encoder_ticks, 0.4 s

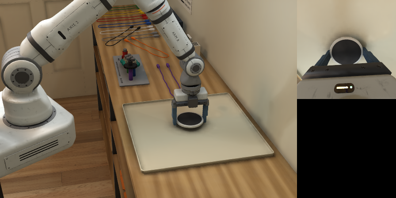R joints 24 47 101 0 31 97, 558 -223 22, 0 0 -100, 85 -52 0, 98. Torso joints 580. Base. Camera -367 -1116 837, 55 67 -49, 77 -64 -1
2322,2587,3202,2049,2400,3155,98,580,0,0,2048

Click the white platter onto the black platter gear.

2246,2515,3242,2048,2432,3232,90,580,0,0,2048
